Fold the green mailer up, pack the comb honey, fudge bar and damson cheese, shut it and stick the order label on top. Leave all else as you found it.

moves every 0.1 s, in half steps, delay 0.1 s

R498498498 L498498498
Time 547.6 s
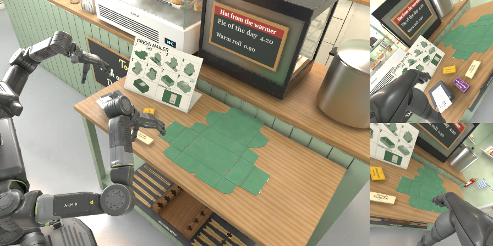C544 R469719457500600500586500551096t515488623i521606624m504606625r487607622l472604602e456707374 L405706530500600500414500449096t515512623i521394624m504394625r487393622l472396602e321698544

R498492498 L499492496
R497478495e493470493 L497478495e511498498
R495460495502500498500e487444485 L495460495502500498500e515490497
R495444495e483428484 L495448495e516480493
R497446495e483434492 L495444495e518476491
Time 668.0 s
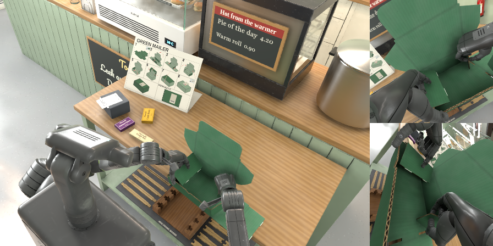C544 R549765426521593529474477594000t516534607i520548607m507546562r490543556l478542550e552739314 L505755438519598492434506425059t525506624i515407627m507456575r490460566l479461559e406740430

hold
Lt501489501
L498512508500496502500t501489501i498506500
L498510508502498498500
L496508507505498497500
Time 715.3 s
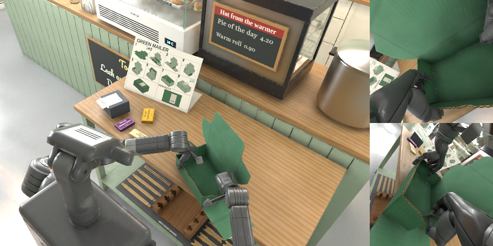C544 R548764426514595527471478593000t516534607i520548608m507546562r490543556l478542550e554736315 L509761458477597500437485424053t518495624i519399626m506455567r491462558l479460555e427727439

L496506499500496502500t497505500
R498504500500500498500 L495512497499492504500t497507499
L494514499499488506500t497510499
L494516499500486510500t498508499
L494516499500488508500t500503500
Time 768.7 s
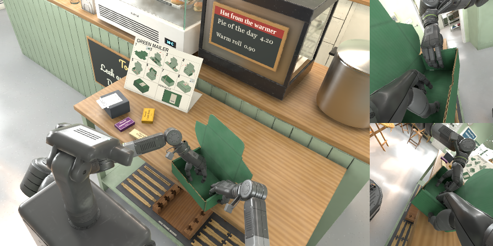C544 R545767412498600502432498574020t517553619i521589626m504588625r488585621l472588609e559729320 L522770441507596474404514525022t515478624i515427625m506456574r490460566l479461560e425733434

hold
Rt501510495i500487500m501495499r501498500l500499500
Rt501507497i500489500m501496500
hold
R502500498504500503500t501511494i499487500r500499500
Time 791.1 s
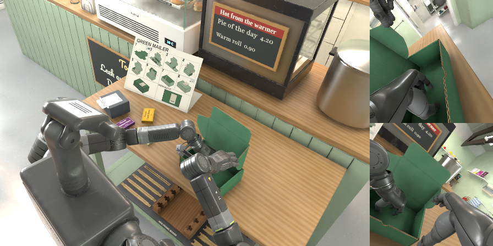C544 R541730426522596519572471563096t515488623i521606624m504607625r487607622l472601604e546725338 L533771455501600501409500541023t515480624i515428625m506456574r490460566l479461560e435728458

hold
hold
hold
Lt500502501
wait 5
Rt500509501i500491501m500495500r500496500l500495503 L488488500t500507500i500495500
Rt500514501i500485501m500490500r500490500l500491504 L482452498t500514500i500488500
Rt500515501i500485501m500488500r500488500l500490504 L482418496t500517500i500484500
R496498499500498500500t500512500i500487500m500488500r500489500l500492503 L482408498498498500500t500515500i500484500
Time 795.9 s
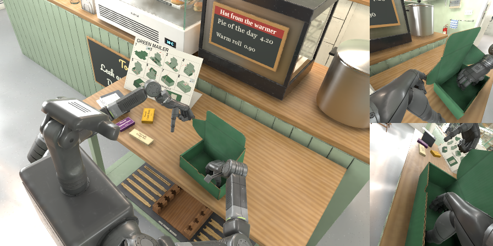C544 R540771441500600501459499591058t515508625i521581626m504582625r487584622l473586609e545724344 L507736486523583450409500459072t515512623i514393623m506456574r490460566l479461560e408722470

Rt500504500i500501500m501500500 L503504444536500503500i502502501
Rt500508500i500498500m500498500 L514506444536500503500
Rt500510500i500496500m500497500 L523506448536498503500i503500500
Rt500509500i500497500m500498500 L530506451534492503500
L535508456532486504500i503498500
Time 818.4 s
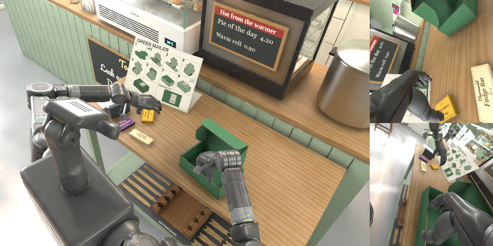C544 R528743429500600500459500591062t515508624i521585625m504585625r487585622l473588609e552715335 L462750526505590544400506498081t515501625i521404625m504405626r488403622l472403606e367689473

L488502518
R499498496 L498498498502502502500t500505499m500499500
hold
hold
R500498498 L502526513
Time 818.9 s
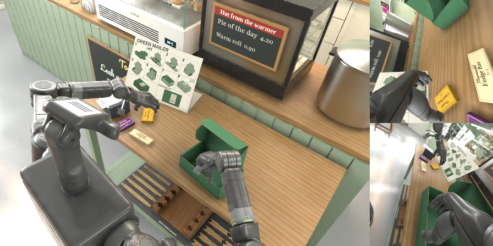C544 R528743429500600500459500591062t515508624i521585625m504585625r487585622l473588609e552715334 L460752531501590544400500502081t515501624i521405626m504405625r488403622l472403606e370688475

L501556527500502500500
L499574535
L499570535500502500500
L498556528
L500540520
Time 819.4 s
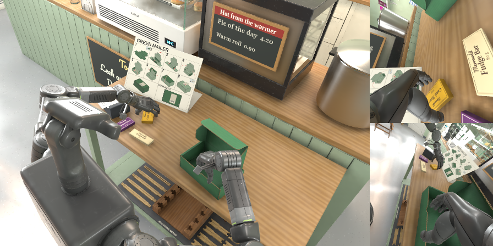C544 R528743429500600500459500591062t515508624i521585625m504585625r487585622l473588609e552715334 L460767538501590543400500503081t515501624i521405626m504405625r488403622l472403606e377694476

L500518508
L500504500
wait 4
Li501500500
L500496498
hold
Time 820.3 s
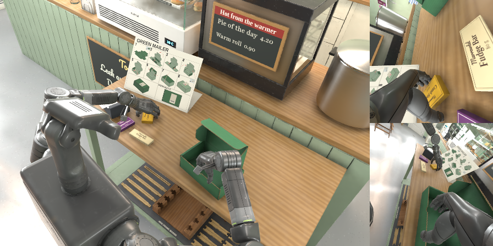C544 R528743429500600500459500591062t515508624i521585625m504585625r487585622l473588609e552715334 L460771540501590543400500503082t515501624i521404625m504405625r488403622l472403606e380698476

hold
Lt500495500i500505500m500505500r500504500l500504502
hold
Lt500495500i500505500m500505500r500504500l500504502
Lt500495500i500505500m500505500r500504500l500504501
Lt500495500i500505500m500505500r500504500l500504501
Lt500495500i500505500m500505500r500504500l500504500
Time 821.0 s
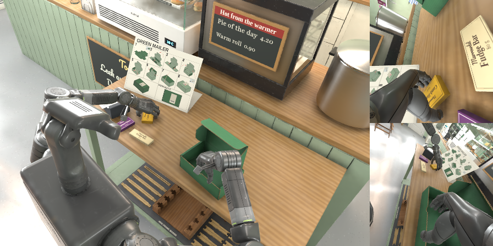C544 R528743429500600500459500591062t515508624i521585625m504585625r487585622l473588609e552715334 L460771540501590543400500503070t515495624i521410625m504411625r488409622l472410609e380697476

Lt500496500i500505500m500505500r500505500l500501499
Lt500496500i500506500m499500500
Lt500496500i500505500m500499500r499505500
Lt500496500i500505500r499505500l499497498
Lt500496500i500501500r500505500l499497498
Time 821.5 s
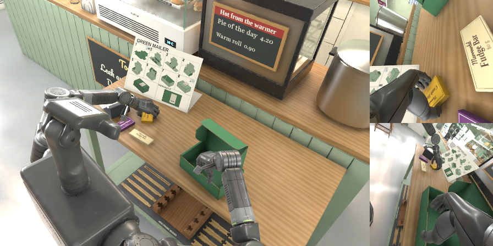C544 R528743429500600500459500591062t515508624i521585625m504585625r487585622l473588609e552715334 L460771540502590543400500503058t515489624i521416625m504415625r488416622l474417611e380697476

Lt500498500i500502500m500501500r500504500l499492498
Lt500490499i500506500m500503500
Lt501483497i500510499m500505499l499494498
Lt501481497i500512499m500505499
Lt501481497i500514499m500507499r500502500l500501500
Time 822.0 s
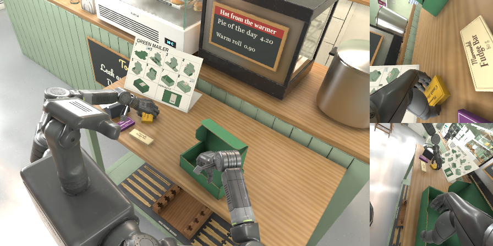C544 R528743429500600500459500591062t515508624i521585625m504585625r487585622l473588609e552715334 L460771540502590543400500503054t515485624i521417625m504416625r487421622l473410609e380697476

Li500515499r500503500l500502501
Lm500507499
Lt501481497
R500492498 L501496496l500499500
R500458498 L500480488
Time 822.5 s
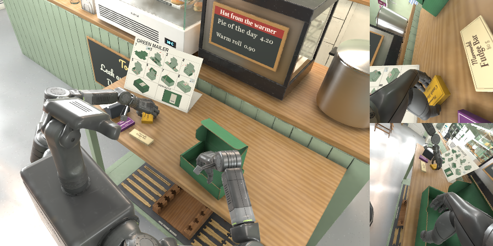C544 R528743429500600500459500591062t515508624i521585625m504585625r487585622l473588609e552715334 L460771540502590544400500503053t516485624i521417625m504417625r487422622l472412610e380698476

R498422498 L500460478r501503499
R498398498 L501432467
R499398496 L506422452
R501396496 L522430433500498500500
R501400496e511442525 L540450416500496500500
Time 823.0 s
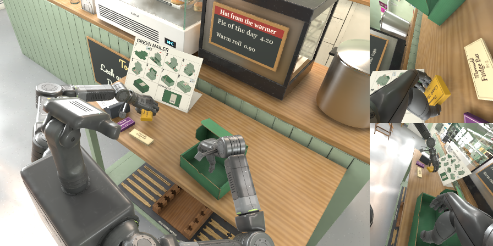C544 R528722429500600500459500591062t515508624i521585625m504585625r487585622l473588609e555707338 L461758533501590544400500503053t516486624i521418625m504417625r488423621l472412610e374692476

R500400498 L554468407500494500500e504490503
R500400498 L561478402500492500500e519496508
R500400498 L561482400500492500500t500480496i499513498r500502500
R498406498 L561484400500492500500
R499438496 L561482402500492500500
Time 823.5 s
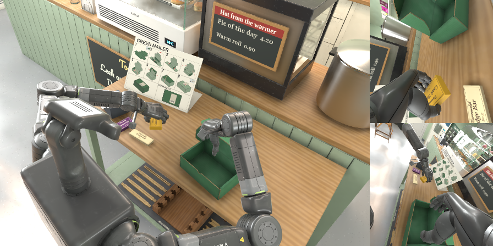C544 R528697429500600500459500591062t515508624i521585625m504585625r487585622l473588609e557692345 L475752509499590544400500497053t516486624i521418625m504418625r488423621l472412610e375690476

R499476496 L561484402498492500500
L561482400500492500500
L562482398500492500500e575516511
L561482400500494500500e586514507
L561484400500494500500e595514503
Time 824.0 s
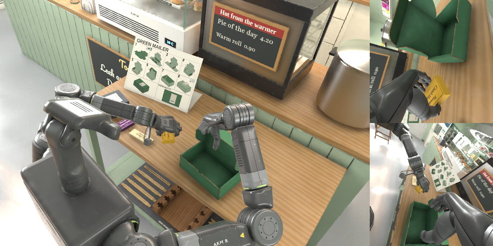C544 R528692429500600500459500591062t515508624i521585625m504585625r487585622l473588609e557688347 L490748484496590543401500490053t516486624i521418625m504418625r487423622l472412610e390695479

L561484402500492500500e600516498
L561484400500492500500e608516491
L561482400500492500500t499480497i500513499e611512484
L559484400500494500500
L561484400500494500500
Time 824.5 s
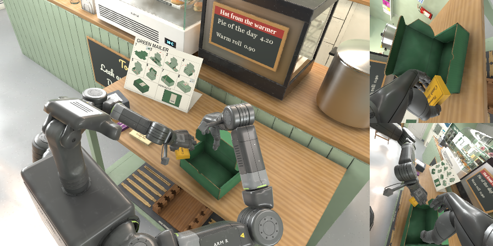C544 R528692429500600500459500591062t515508624i521585625m504585625r487585622l473588609e556688347 L506745460493590543401500483053t515486624i521418625m504417625r487423622l472412610e416698479

L561484402500492500500
L559482402500492500500
L556484407502494500500e603500444
L535488440502496500500e565496462
Le524496484
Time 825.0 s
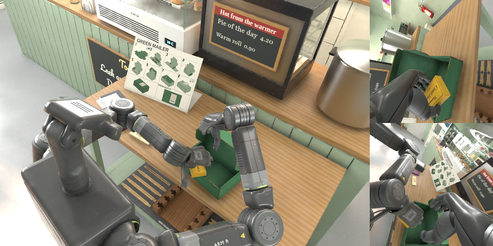C544 R528692429500600500459500591062t515508624i521585625m504585625r487585622l473588609e556688347 L521741436490590543403500478053t515486624i521418625m504418625r488423622l472412610e444701467

L498498500
L496498501
hold
hold
L527510526
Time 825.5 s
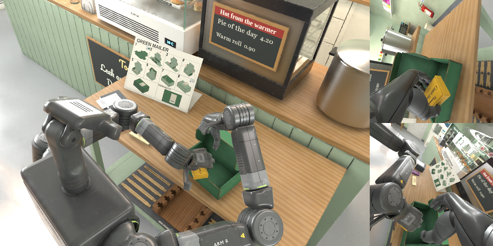C544 R528692429500600500459500591062t515508624i521585625m504585625r487585622l473588609e556688347 L522741435490590543403500477053t515486624i521418625m504418625r488423622l472412610e447700465

L553522552
L563534564
L558540557t501479497e508508491
L542552543e506516491
L527560528e504524489
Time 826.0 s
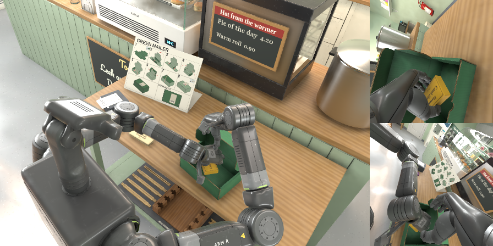C544 R528692429500600500459500591062t515508624i521585625m504585625r487585622l473588609e556688347 L535749447489590543403499477053t515486624i521418625m504418625r488423622l472412610e449702464

L517568518e503532486
L515566515e503530484
L510558512
L507544507
R498498500 L502532502
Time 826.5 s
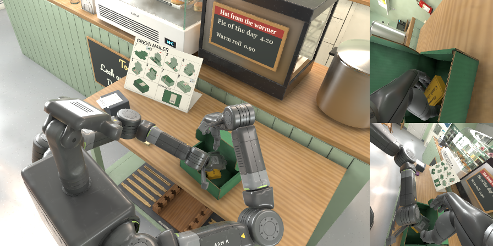C544 R528692429500600500459500591062t515508624i521585625m504585625r487585622l473588609e556688347 L539765452489590543403499477053t515486624i521418625m504418625r488423622l472412610e450709460

L500520500
L498510498
hold
hold
hold
hold
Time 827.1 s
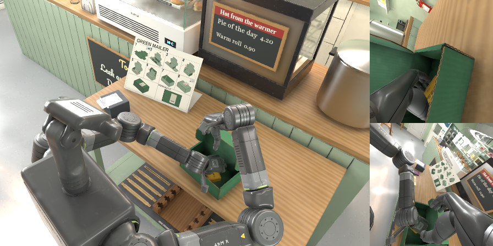C544 R528692429500600500459500591062t515508624i521585625m504585625r487585622l473588609e556688347 L540770452490590543403500477053t515486624i521418625m504418625r487423622l472412610e450711459

L496498501
L495498503t502479496
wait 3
Lt500490499i500507500m500503500r500501500
Lt499500500i500501500m500501500r500499500l500499500
Lt500501500i500499500m500499500
Lt500501500i500498500m500498500r500498500l500498499
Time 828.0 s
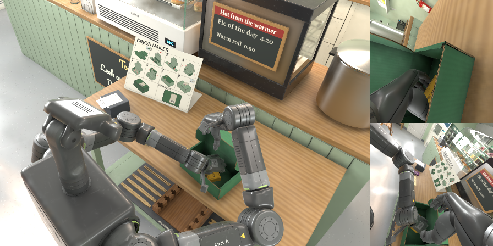C544 R528692429500600500459500591062t515508624i521585625m504585625r487585622l473588609e556688347 L539770452490590543403500477054t516487624i521418625m504417625r488423622l472411609e449711459

Lt500501500i500497500m500497500r500497500l500498499
Lt500502500i500497500m500497500r500496500l500497499
Lt500509500i500492500m500494500r500489500l500494498
Lt500507500i500491500m500496500
Lm500498500r500494500l500498499
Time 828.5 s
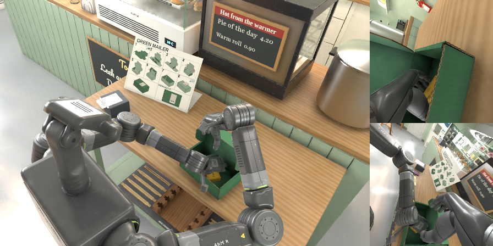C544 R528692429500600500459500591062t515508624i521585625m504585625r487585622l473588609e556688347 L539770453490590543403500477063t516491625i521413625m504413625r487416622l472407608e449711459

Li500499500l500501500
Li500503500l500502501
Li500504500l500503501
Ll500503501
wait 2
L496476497t500504500i500496500m500496500r500495500l500496499
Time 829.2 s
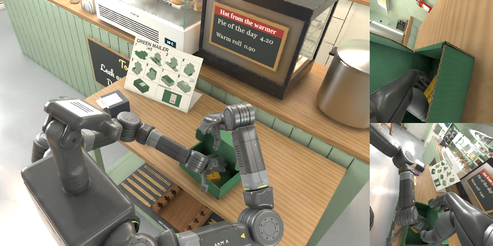C544 R528692429500600500459500591062t515508624i521585625m504585625r487585622l473588609e556688347 L539770453490590543403500477070t515496624i521410625m504410625r487410622l472409608e449711459

L495452497
L491430494
L486422489e498462518
L476416479m500499500e498458520
L462422466e494466517
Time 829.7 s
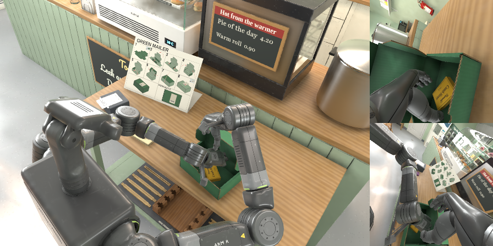C544 R528692429500600500459500591062t515508624i521585625m504585625r487585622l473588609e556688347 L537756451490590543403500477078t515500624i521407625m504407625r487406622l472405607e449706462

L443438448e489480514
L426456440e483490515
L410474461500506500500e459496528
L403486496500514500500e428496544
L401496537500522502500e393492556
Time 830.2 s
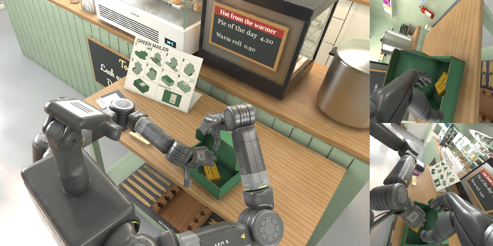C544 R529692429500600500459500591062t515508624i521585625m504585625r487585622l473588609e556688347 L521744440492590543402501480078t515500624i521407625m504406625r487405622l472405607e444701467

L404504562500526502500e368488557
L405508575498526502500e351484549
L407508575498526502500e344480535
L407506575500528500500e339474520
L408508573500528500500e342470504
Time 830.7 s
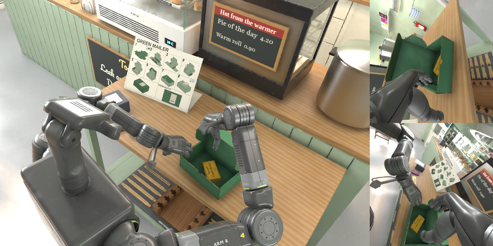C544 R528692429500600500459500591062t515508624i521585625m504585625r487585622l473588609e556688347 L497745456501590544400500503078t515500624i521407625m504406625r487405622l472405607e411698479

L408508571500528502500e349466490
L409506573500528502500e358462477
L409506573500528500500e370464465
L411508574500526500500e386466460
L411506574500526500500
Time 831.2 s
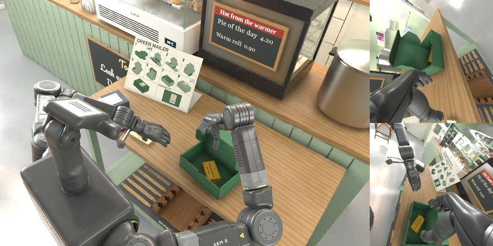C544 R528692429500600500459500591062t515508624i521585625m504585625r487585622l473588609e556688347 L474747475512590542404500528078t515500624i521407625m504406625r487405622l472405607e373689476

L416504571500526500500
L416504571500526500500
L419506569500526500500
L417506569500528500500
L414506570500528500500
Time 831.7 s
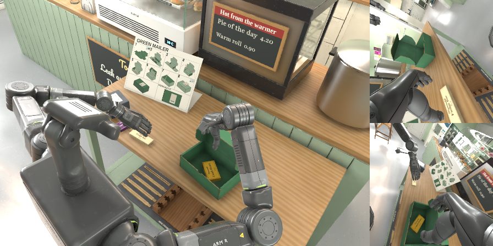C544 R528692429500600500459500591062t515508624i521585625m504585625r487585622l473588609e556688347 L452749493521590538412500548079t515500624i521407625m504406625r487405622l472405607e353683465

L412504570500528500500
L412506572500530500500
L411504574502530500500
L414504572502528500500
L439502551500520500500
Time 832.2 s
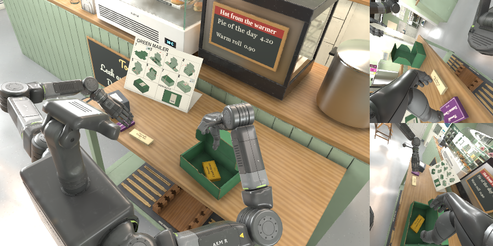C544 R528692429500600500459500591062t515508624i521585625m504585625r487585622l473588609e557688347 L430751512531590532427500568078t515500624i521407625m504406625r487405622l472405607e350682462

L473502521
L498500502
L501498496502500502500
hold
hold
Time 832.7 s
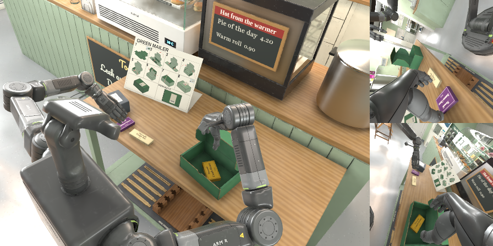C544 R528692429500600500459500591062t515508624i521585625m504585625r487585622l473588609e557688347 L424752517532590530432501573079t515500624i521407625m504406625r487405622l472405607e352683464

hold
hold
hold
L503496496
hold
hold
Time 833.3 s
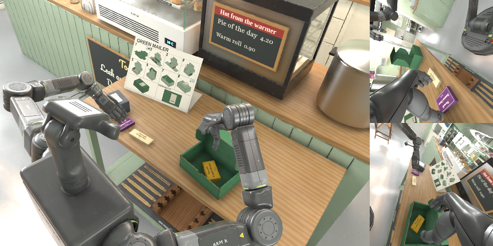C544 R528692429500600500459500591062t515508624i521585625m504585625r487585622l473588609e557688347 L424752517532590530432500573079t515500624i521407625m504406625r487405622l472405607e352683464

hold
L511528508500498500500
L523558517500494500500
L528574522500492500500
L526570522500494500500e544522525
L521556517502496500500e542520525
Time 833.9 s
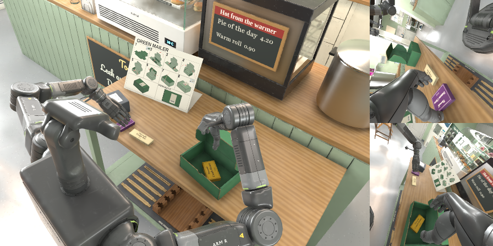C544 R528692429500600500459500591062t515508624i521585625m504585625r487585622l473588609e557688347 L428761520531590530429501571079t515500624i521407625m504406625r487405622l472405607e357687468

L518538514e533516517
L507520506
hold
hold
hold
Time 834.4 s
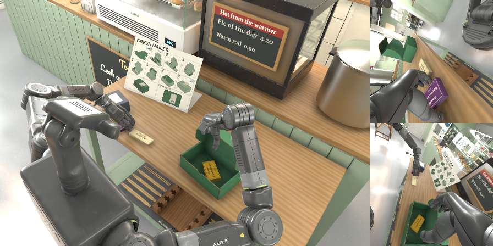C544 R528692429500600500459500591062t515508624i521585625m504585625r487585622l473588609e557688347 L431771523531590531428500569079t515500624i520406625m504406625r487405622l472405607e364690471

Li501500500
Lt500495500i501505500m500505500r500504500l500504502
hold
Lt499495500i500505500m500505500r500505500l500504501
L500498498t499496500i500506500m500505500r500505500l500505501
Lt500496500i500506500m500505500r500505500l500507501
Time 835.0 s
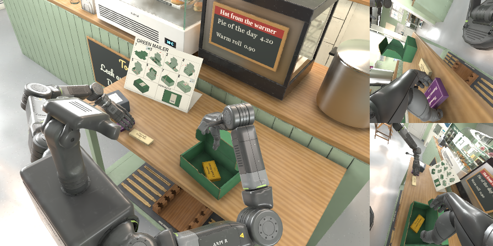C544 R528692429500600500459500591062t515508624i521585625m504585625r487585622l473588609e557688347 L431771523531590531428500569069t515495624i521410625m504411625r487410622l472410609e364690471

Lt500496500i500506500m500505500r500505500l500506500
Lt500496500i500506500m500505500r500505500l500505500
Lt500496500i500506500m500505500r500505500l500504500
Lt500496500i500505500m500505500r500505500l500505500
Lt500496500i500505500m500500499r500505500l500505500
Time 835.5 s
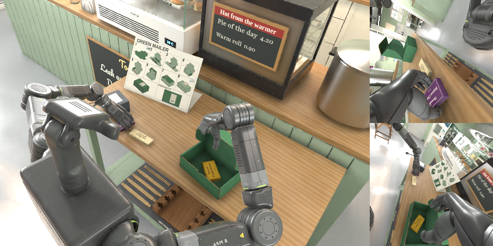C544 R528692429500600500459500591062t515508624i521585625m504585625r487585622l473588609e557688347 L431771523531590531428500569055t515489624i520418625m504419626r488419622l472419609e364690471

Lt500501500i501505500m500499500r500505500l500505500
Lt500501500i501505500r500505500l500505500
Lt500499500i501500500r500502500l500501500
Lt500491500i500503500m500502500l500497500
Lt501483498i500507499m500504499
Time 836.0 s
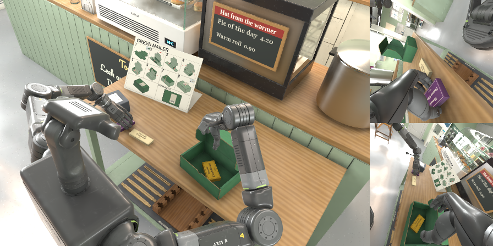C544 R528692429500600500459500591062t515508624i521585625m504585625r487585622l473588609e556688347 L431771523531590531428500569054t515488625i521420625m504419626r488425622l472425609e364690471

Lt501479497i500511499m500506499
Lt501482497i500512499
Lt501481496i500515498m500509498r500502500l500502500
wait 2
L494480491m500508499
L487460483
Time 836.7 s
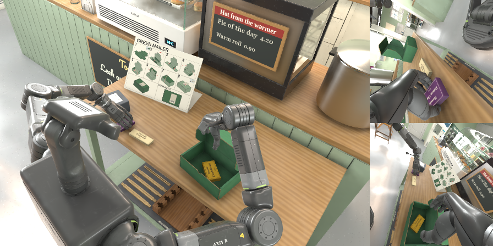C544 R528692429500600500459500591062t515508624i521585625m504585625r487585622l473588609e556688347 L431771523531590531428500569050t515485624i521420625m504420625r488426622l472424609e364690471

L483434474
L487422465500498500500
L515430448500490500500
L549450432500482500500
L573470423500476500500
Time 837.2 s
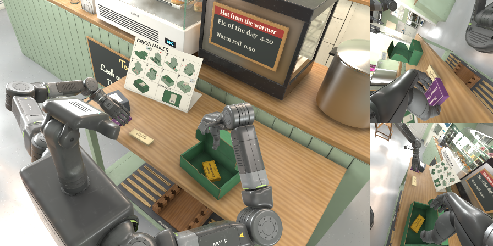C544 R528692429500600500459500591062t515508624i521585625m504585625r487585622l473588609e557688347 L430756514529590533425500566050t515485624i521421625m504420626r488427622l472424609e353684465

L583478423500474500500
L585484423498474500500
L587484422498476500500
L585484423498476500500
L585484423500474498500
